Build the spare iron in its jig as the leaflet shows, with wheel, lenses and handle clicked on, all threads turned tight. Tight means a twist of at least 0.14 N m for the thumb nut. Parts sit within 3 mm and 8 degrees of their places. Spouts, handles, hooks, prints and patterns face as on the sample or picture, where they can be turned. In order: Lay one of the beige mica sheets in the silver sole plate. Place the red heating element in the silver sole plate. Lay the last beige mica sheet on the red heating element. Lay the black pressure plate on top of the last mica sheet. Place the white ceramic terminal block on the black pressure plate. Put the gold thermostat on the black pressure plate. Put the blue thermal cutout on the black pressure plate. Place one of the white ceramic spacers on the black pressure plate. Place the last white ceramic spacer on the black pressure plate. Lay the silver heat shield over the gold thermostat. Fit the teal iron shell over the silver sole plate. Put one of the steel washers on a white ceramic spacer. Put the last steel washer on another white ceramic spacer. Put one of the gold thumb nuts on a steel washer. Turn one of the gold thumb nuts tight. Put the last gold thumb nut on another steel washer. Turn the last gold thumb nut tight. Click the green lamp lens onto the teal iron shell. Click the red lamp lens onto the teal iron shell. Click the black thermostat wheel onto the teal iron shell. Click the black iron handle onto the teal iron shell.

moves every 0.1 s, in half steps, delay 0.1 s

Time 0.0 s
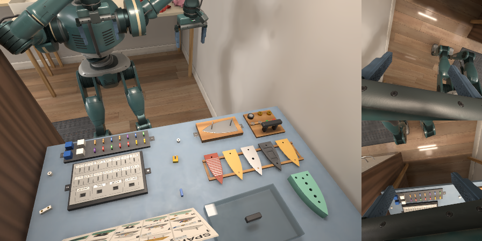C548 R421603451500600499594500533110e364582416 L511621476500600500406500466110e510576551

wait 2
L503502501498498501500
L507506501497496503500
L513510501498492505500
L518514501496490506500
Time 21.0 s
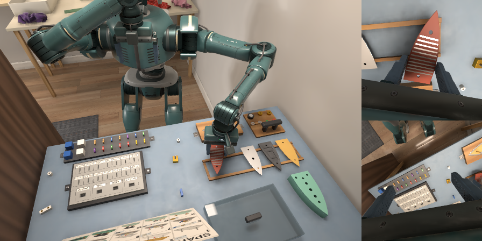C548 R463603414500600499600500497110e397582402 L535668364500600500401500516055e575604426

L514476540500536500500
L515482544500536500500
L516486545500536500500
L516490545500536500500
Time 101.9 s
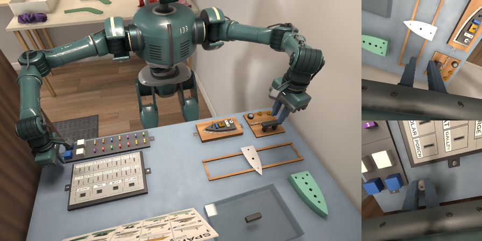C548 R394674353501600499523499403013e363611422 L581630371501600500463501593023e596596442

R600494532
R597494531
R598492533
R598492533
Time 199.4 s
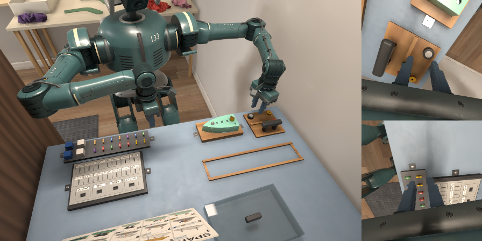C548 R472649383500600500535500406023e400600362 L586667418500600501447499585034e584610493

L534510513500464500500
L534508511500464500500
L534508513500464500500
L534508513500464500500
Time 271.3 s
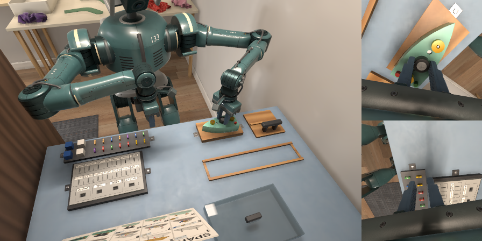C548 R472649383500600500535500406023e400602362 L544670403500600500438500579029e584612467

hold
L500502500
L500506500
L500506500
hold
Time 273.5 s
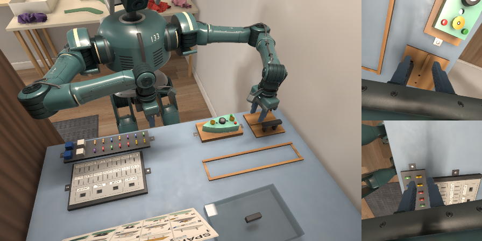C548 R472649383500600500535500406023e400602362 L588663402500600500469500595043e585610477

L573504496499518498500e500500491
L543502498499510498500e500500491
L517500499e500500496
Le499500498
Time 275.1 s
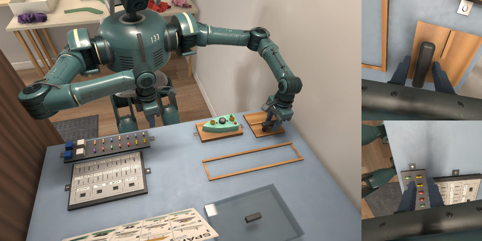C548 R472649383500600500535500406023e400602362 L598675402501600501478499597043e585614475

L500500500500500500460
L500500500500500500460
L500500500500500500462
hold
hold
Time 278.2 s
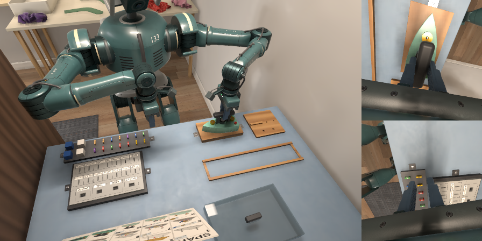C548 R472649383500600500535500406023e400602362 L544663403500600500477500597023e584611467

hold
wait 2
L500506500
L500508500
L500512500
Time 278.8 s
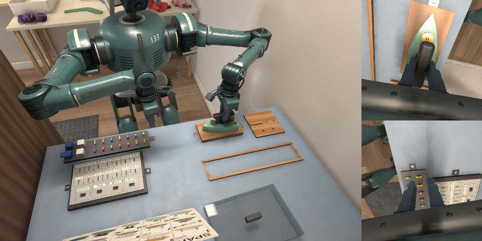C548 R472649383500600500535500406023e400602362 L544663403501600499477501597023e584611467

L500516500501500502500e503498501
L500518500
L500522500
L502524499
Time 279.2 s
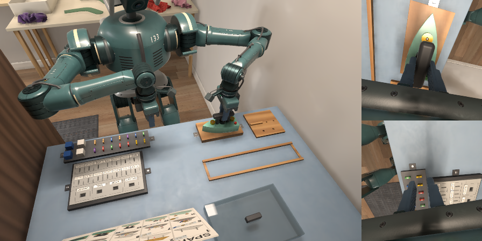C548 R471649383500600499535500406023e400602362 L544663403501600499477501597023e584610467

L502528499
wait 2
L502522499
L502516499
L502512499
L502506499
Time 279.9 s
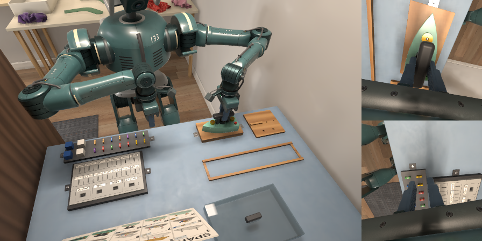C548 R472649383500600500535500406023e400602362 L544663403501600499477501597023e584610467

hold
hold
L502500499
L502496499
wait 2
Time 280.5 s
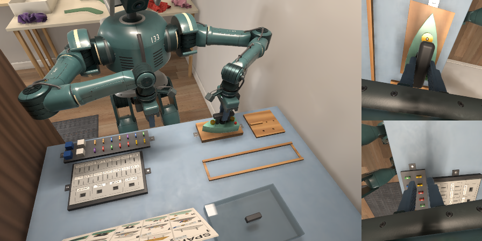C548 R472649383500600500535500406023e400602362 L545663403500600500477500597023e584610467

hold
L500496500500500500511
hold
hold
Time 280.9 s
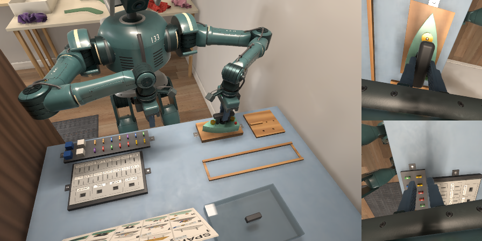C548 R472649383500600500535500406023e400602362 L545663403500600499477501597033e584610467

hold
L500492500
L498472501
L498450501
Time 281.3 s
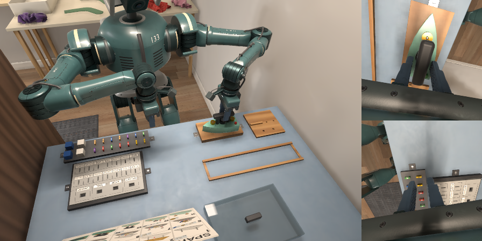C548 R472649383500600500535500406023e400602362 L545660403500600500477500597034e584609467

L500434500
L502436499
L500446500
L500466500
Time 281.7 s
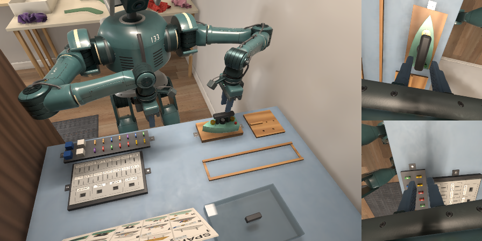C548 R472649383500600500535500406023e400602362 L545645403500600499476501597034e583605466

L500486500
hold
hold
hold
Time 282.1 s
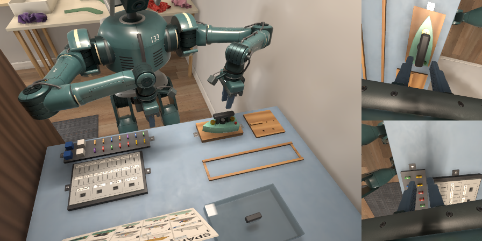C548 R472649383500600500535500406023e400602362 L545644403500600500476500597034e583605465

hold
hold
hold
hold
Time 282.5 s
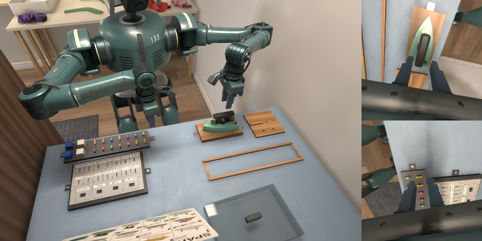C548 R472649383500600500535500406023e400602362 L545644403500600500476500597034e583605465

hold
hold
hold
hold
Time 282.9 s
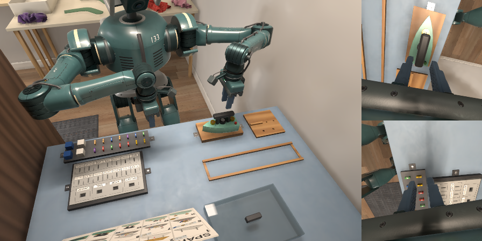C548 R472649383500600500535500406023e400602362 L545644403500600500476500597034e583605465

done
